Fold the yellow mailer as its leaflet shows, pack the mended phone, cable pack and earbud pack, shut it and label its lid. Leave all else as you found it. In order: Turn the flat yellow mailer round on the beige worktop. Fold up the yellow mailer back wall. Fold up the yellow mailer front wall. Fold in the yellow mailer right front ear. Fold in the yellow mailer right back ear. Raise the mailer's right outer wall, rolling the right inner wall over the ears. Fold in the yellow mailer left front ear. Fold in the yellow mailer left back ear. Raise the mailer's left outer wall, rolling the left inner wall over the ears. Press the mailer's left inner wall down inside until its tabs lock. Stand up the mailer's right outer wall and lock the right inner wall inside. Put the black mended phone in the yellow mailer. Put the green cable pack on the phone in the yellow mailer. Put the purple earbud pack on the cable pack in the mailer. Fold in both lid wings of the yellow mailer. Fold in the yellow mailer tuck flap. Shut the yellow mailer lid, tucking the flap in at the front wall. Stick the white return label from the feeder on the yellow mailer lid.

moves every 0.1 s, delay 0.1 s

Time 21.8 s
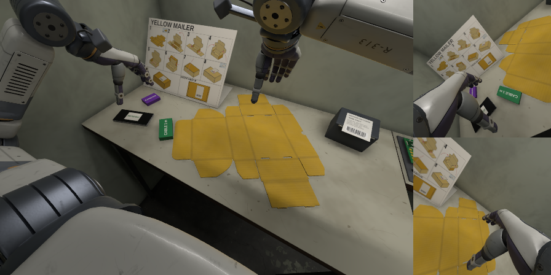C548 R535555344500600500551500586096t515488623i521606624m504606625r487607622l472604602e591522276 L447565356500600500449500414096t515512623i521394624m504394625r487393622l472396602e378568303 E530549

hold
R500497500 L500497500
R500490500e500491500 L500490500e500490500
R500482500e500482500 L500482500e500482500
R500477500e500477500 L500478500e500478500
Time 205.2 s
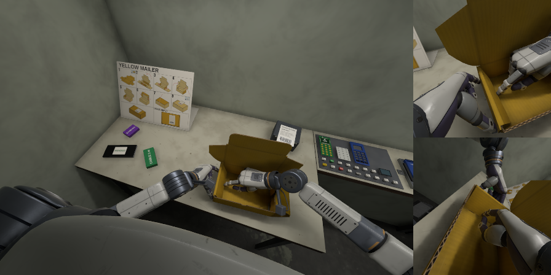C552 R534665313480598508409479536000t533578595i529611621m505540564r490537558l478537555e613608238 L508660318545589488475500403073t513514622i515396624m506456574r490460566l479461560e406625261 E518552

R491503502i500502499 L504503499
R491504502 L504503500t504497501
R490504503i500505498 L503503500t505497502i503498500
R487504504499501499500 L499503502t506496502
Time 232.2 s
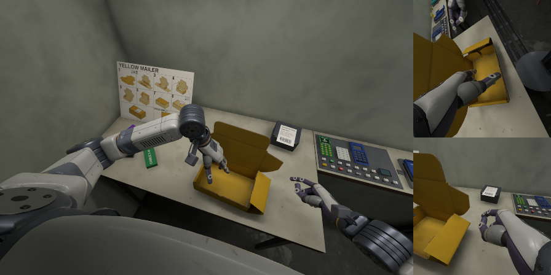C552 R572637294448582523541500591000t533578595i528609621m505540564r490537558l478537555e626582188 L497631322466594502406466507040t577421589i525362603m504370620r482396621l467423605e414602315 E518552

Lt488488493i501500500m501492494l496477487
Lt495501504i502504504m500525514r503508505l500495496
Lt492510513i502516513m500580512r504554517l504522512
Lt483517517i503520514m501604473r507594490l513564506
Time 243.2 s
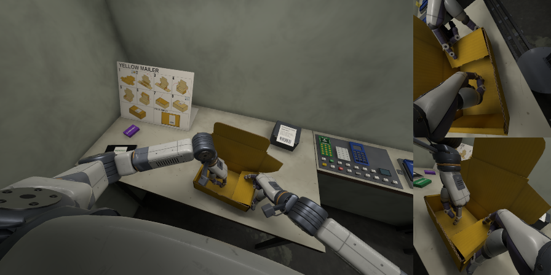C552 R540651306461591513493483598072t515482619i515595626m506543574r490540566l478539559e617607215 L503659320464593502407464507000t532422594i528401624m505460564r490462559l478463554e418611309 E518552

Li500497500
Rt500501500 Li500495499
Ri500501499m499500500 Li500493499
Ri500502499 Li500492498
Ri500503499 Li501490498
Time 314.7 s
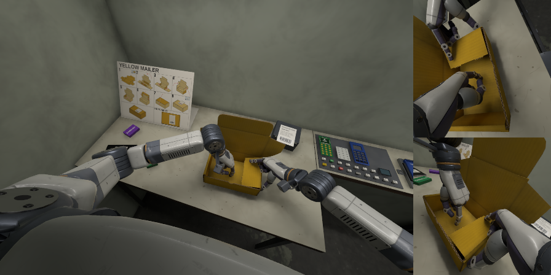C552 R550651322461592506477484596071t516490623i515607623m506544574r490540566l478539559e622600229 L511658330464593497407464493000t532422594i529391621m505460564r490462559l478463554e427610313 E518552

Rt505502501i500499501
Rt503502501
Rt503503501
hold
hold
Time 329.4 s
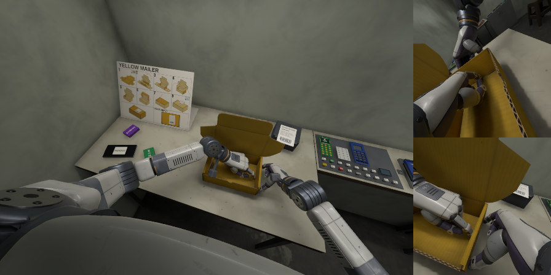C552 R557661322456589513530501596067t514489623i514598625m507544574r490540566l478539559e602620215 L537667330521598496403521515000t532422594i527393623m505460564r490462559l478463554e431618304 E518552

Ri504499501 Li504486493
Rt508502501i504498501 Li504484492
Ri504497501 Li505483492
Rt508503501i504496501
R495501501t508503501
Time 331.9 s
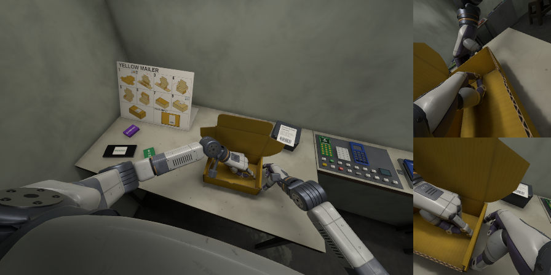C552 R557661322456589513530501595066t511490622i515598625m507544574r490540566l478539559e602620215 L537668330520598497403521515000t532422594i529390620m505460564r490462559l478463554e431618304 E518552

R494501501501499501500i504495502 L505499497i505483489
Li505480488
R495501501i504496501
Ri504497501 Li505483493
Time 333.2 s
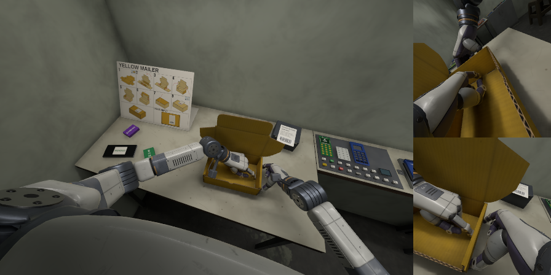C552 R557661322456589513529500596065t512491622i515598625m507544574r490540566l478539559e602620215 L537668330521598497403521514000t532422594i529389621m505460564r490462559l478463554e431618304 E518552

R496501502i504498501 L503505498
R497500502 L502505498
R498500502500499501500 L502505498
R500499501 Li504487493
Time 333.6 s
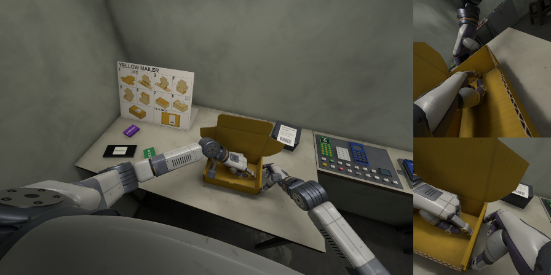C552 R557661322456589513529500596065t512491622i516598626m507544574r490540566l478539559e603619215 L536669330522598497403522514000t532422594i529386619m505460564r490462559l478463554e430619303 E518552

R501496500500499500500 L503503498i503490495
R503490500500500498500 Li503492496
R504482500499500496500 Li503494497
R502474500498500493500 Li502496498
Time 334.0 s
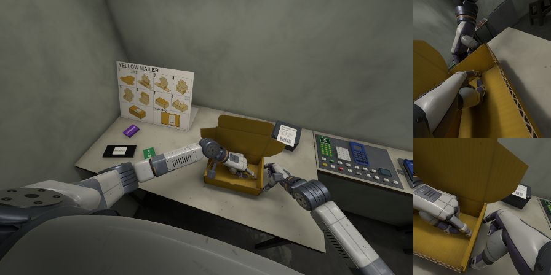C552 R559659322458590512529501596063t514492623i517597626m507544574r490540566l478539559e604618215 L536669330521598496403522514000t532422594i531382617m505460564r490462559l478463554e430619303 E518552

R499470501497499489500i501500500 Li501497499
R495467502496499486500 Li500499500
R491467504496500483500i500501499 Li499499500
R484475505495500482500 Li499500500
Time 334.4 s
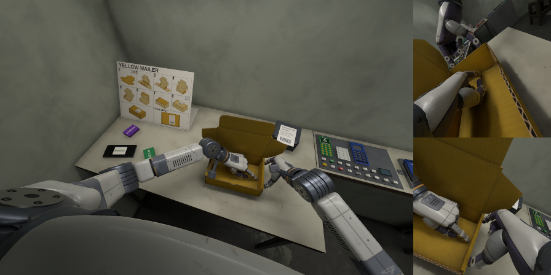C552 R559646322476597507528500596063t515493623i517596626m507544574r490540566l478539559e604618224 L537669330521598496403521515000t532422594i532381618m505460564r490462559l478463554e430619303 E518552

R479486506495500482500t504499500i500501500e483506542 Li498501500
R485495505496500487500t498496500i498507499 Li498503502
Rt497496500i498508498 Li498504502
Ri498506498
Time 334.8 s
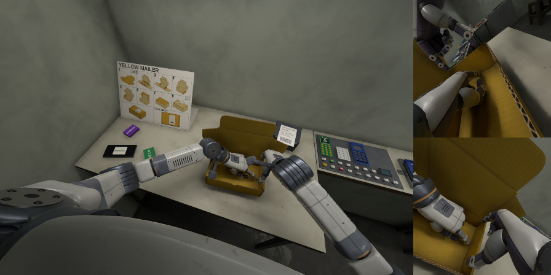C552 R554643323494600501529501596070t516489623i516603625m507544574r490540566l478539559e600620236 L537669329521598496403521515000t532422594i531380617m505460564r490462559l478463554e431619303 E518552

Rt499499500 L500501500i498507503
Li498507503
Li498507503
Li498507503
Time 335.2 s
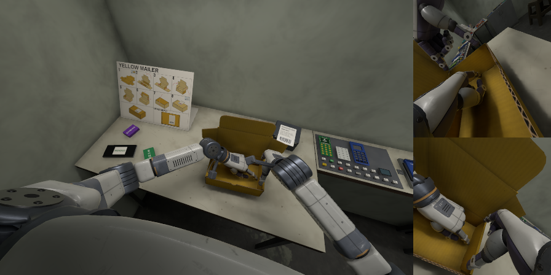C552 R554643324493600501528500596070t516488623i515602625m507544574r490540566l478539559e599620236 L537669330521598496403521515000t532422594i530382618m505460564r490462559l478463554e431619303 E518552

Li498509503
Li498510504
Li498511504
hold
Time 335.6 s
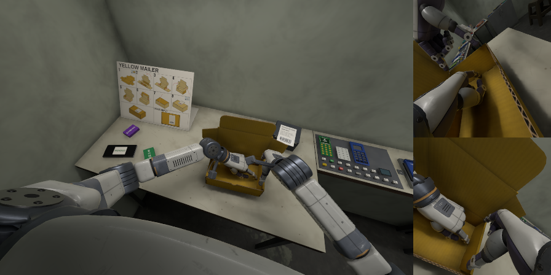C552 R554643324493600502528500596070t516488623i515602625m507544574r490540566l478539559e599620237 L537669330521598496404522515000t532422594i529385619m505460564r490462559l478463554e431619303 E518552

Li499511504
Li499511504
Li499512504
hold
Li499512504
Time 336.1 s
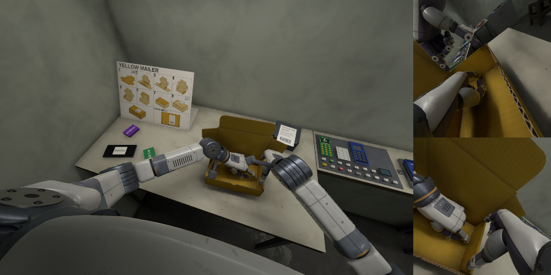C552 R554643324493600502528500596070t516488623i515602625m507544574r490540566l478539559e599620236 L537669330522598496404522515000t532422594i529387620m505460564r490462559l478463554e431619303 E518552

Li499512504
Li499513504
Li498513505
Li498513505
Li498513505
Li498513504
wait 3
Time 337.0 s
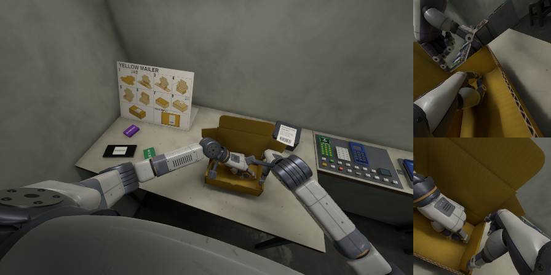C552 R554643324493600502528500596070t516488623i515602625m507544574r490540566l478539559e599620237 L537668330522597496404523515000t532422594i529390622m505460564r490462559l478463554e431619303 E518552

Ri500503499
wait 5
Li499512503
hold
hold
hold
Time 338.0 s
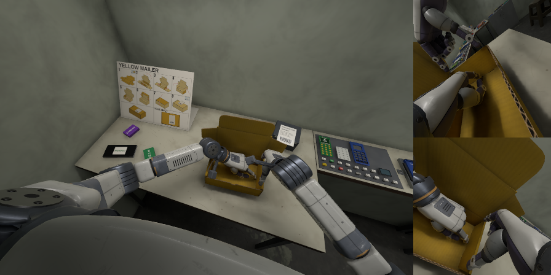C552 R554642324493600502528500596071t516488623i515605624m507544574r490540566l478539559e599620237 L537668330522597496404523515000t532422594i529390621m505460564r490462559l478463554e431619303 E518552

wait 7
R504502499500498499500
R507503497500497499500
R507505496500497499500
R503506498
R501508500
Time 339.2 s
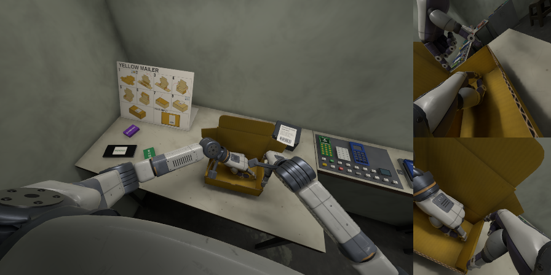C552 R556644322494600502525500597071t516488623i515605624m507544574r490540566l478539559e602619234 L537668330522597496404523515000t532422594i529391621m505460564r490462559l478463554e431619303 E518552

R500508501 L497505501i499511503
L499503499501499502500
R500504500 L500500497501498502500i499510503
R500505500 L502499496500497502500
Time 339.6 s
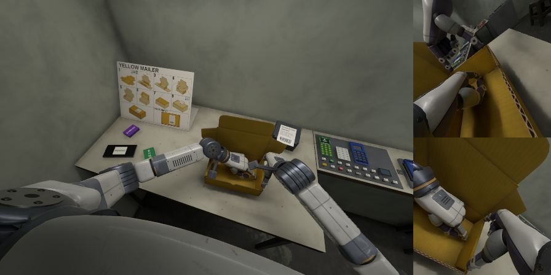C552 R556645323495600502525500597072t515487623i515605624m507544574r490540566l478539559e602619233 L538668329522597497404523514000t532422594i528392622m505460564r490462559l478463554e430619303 E518552

Ri501502499 L503498497
R500505500 L504499497
R500506500 L504499498i500505501
R500508500 L505500498500500501500i501500500
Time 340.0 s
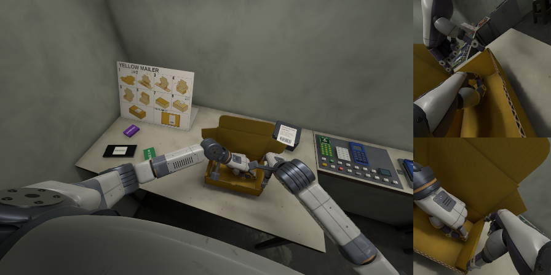C552 R556645323495600502525499597072t515487623i515604624m507544574r490540566l478539559e602619233 L539667328521598497403521511000t532422594i527399624m505460564r490462559l478463554e431619303 E518552

R500510499t500502501 L505501499i501497500
R500513499t500503501i501504499 L505503499i502494499
R500515499 L505504499i502491498
R500517499t500504501 L505505499
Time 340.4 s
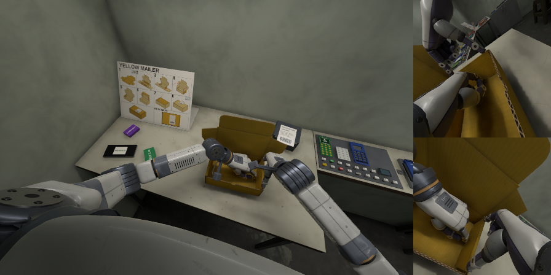C552 R557646323494600502525499597073t514486622i515604624m507544574r490540566l478539559e602619234 L541666328521598498403522511000t532422594i527403625m505460564r490462559l478463554e433620303 E518552

R501519499t501505501i502504499 L505506499i503489497
R501520498 Li503487496
Li504485495
Rt502506501 Li504484495
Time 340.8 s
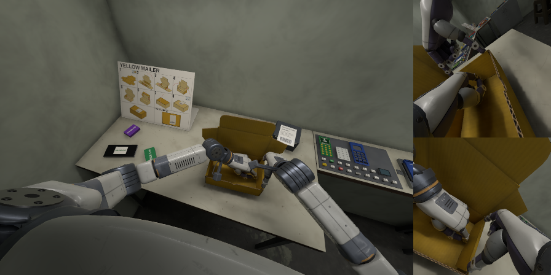C552 R557646324494600502525500597074t514486622i514606623m507544574r490540566l478539559e603619234 L541666329522598498403522511000t532422594i526403625m505460564r490462559l478463554e433620304 E518552

Li504484495
Rt503505501i503502500 Li504483494
Li505481493
R502520500500500499500i504501500 Li505480493
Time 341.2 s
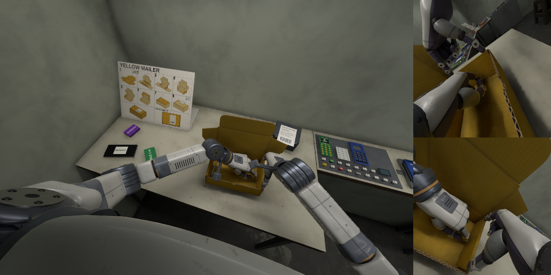C552 R557646323494600501525501597074t514486622i514607623m507544574r490540566l478539559e603619234 L541667329522598498403522511000t532422594i527401624m505460564r490462559l478463554e433620304 E518552

hold
Li506479492
Li505481493
Rt503506502 Li506480492
Li506478491
Rt504506502i504502500 L508504498i506477491
Li507474488
Li507472487
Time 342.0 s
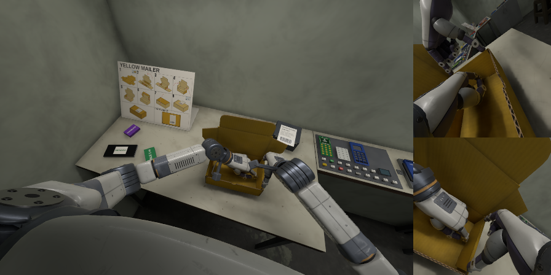C552 R557646324495600502525500597074t514485622i515605624m507544574r490540566l478539559e603619234 L540667329522598498403522511000t532422594i528399624m505460564r490462559l478463554e433620303 E518552

Li507471486
Rt504506501i504501500 Li506473487
Li506473486
hold
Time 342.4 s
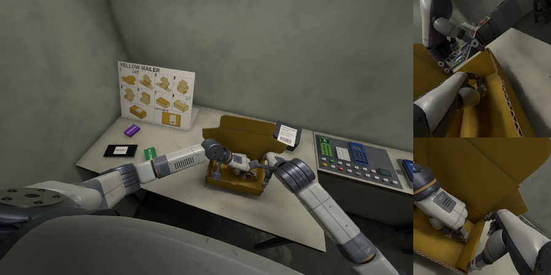C552 R558646323495600502525500597074t514486622i515607623m507544574r490540566l478539559e603619234 L540667329521598498403522511000t532422594i528397624m505460564r490462559l478463554e433620303 E518552

Rt506505501 Li507472485
Li507470484
Rt505505502i504499501 Li507469483
Li507469483
Rt505506502i504499501 Li507469482
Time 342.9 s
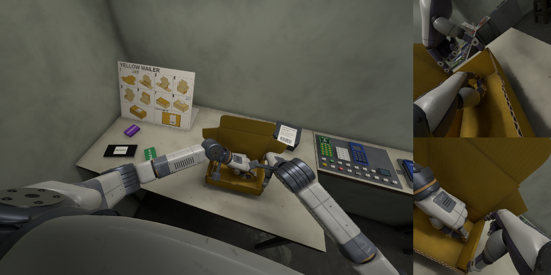C552 R558646323495600502525500597075t515485622i515606623m507544574r490540566l478539559e603619234 L540667329521598498403521511000t532422594i528396623m505460564r490462559l478463554e433620303 E518552

Li507469482
Li507469482
hold
Rt505506501
Li506470482
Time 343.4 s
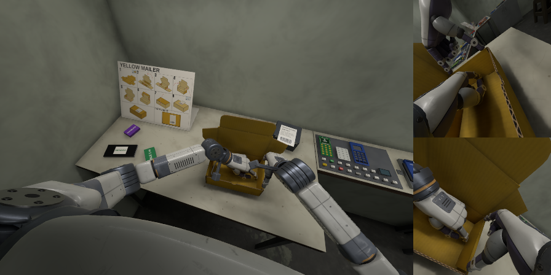C552 R558646323495600502525500597074t515486622i515606624m507544574r490540566l478539559e603619234 L540668329521598498403521511000t532422594i529394622m505460564r490462559l478463554e433620303 E518552

Li506473483
Rt508505501
Rt508505501
Rt508505501i504498501 Li504478487
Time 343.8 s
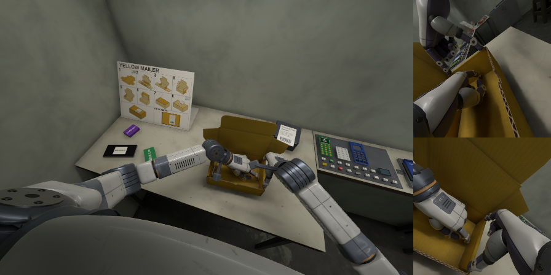C552 R558646323495600501525500597074t513486622i515607623m507544574r490540566l478539559e602619234 L540668328520598498403520511000t532422594i530387619m505460564r490462559l478463554e433620303 E518552

Ri504497501 Li504479488
Rt508506502 Li504480488
Ri504496502
Li503481488
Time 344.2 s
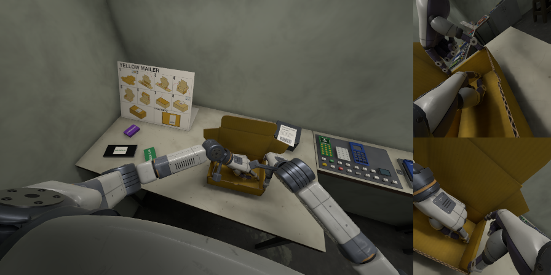C552 R558646323495600501525500597075t513486621i515608623m507544574r490540566l478539559e602619234 L540668328520598498403520511000t532422594i530387620m505460564r490462559l478463554e433620303 E518552

Ri504496502
Rt507506502 Li503481489
Ri504496502
Li503482489
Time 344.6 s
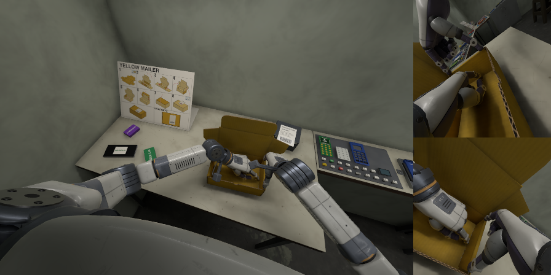C552 R558646323495600501525500597075t512485621i515607623m507544574r490540566l478539559e602619234 L540668328520598498403520511000t532422594i530388621m505460564r490462559l478463554e433620303 E518552

Li503482489
Ri504495502
Rt507506501
Li503482490
Li502482490
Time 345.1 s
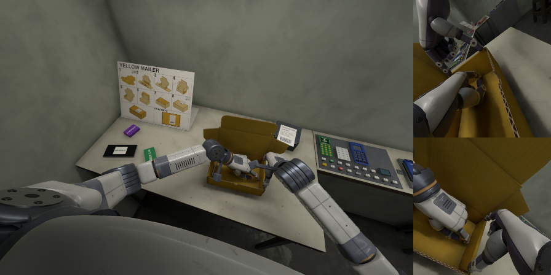C552 R558646323495600501525500597075t512486621i515607623m507544574r490540566l478539559e602619234 L540668328520598498403520511000t532422594i529388621m505460564r490462559l478463554e433620303 E518552

L507499500i502483490
R498516499i504494502 L506497500i502482490
R498515499 L506495501i502483490
R497514500i504493502 L505494501
R497512500 L505493501
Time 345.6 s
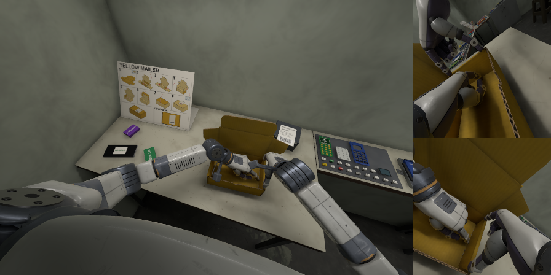C552 R557646323495600501525500597075t513486621i516607623m507544574r490540566l478539559e602619234 L540667328520598498403520511000t532422594i529389621m505460564r490462559l478463554e433619304 E518552

R497511500i503492503 Li502484491
R497509500i503490503
Ri503488504
Ri502487503 L505497501i502484492
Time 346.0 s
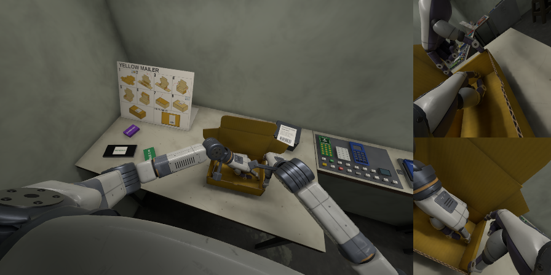C552 R557646323495600501525500597073t513487621i517606623m507544574r490540566l478539559e602619234 L540666328519598497403519512000t532422594i529388620m505460564r490462559l478463554e432619304 E518552

Rt506505501i502487503
Ri501487503 Li502485492
R499509499500501500500i499500500 L504498501500500499500i501491494
Ri497510498 Li500496497
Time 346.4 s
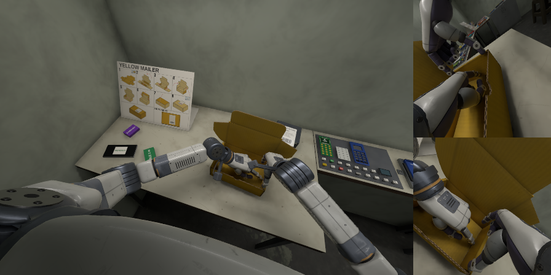C552 R556646323495600500525501597066t513488621i518593626m507544574r490540566l478539559e601619234 L541666328520598497403520512000t532422594i531376615m505460564r490462559l478463554e433619304 E518552

Ri497512497 Li499501501
Li499503502
Li499505503
Li499510505
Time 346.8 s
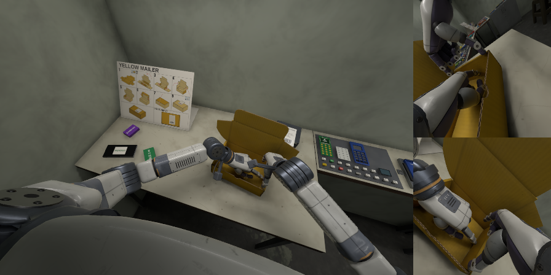C552 R556646323495600499525502597071t513488621i515604624m507544574r490540566l478539559e601619234 L541665328521598498403521512000t532422594i530377615m505460564r490462559l478463554e433619304 E518552

Li499510505
Li499509504
hold
hold
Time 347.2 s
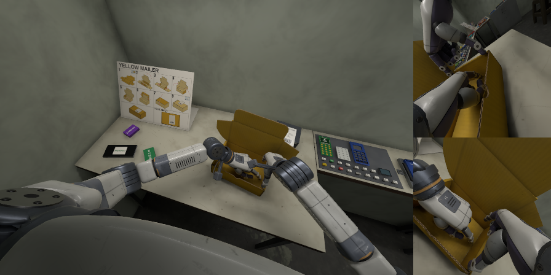C552 R556646323495600499525502597071t513488621i515605624m507544574r490540566l478539559e601619235 L541665328521598498403521512000t532422594i529388621m505460564r490462559l478463554e433619304 E518552

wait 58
R499504500
R500499500
R500494500
R501490500502501500500
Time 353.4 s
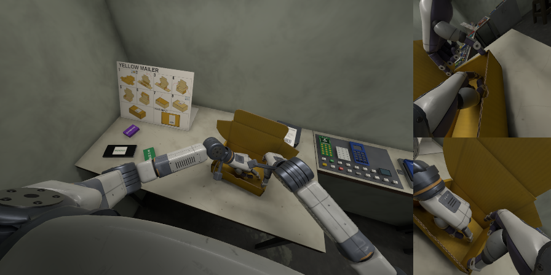C552 R556645322495600500525502597068t518491622i515605624m507544574r490540566l478539559e601619234 L540665328520598497403521512000t532422594i529390621m505460564r490462559l478463554e432619303 E518552

R505490498502505502500t498497501
R510492496502509503500t497496501
R514495494502511504500t497497500
R515497494502512504500
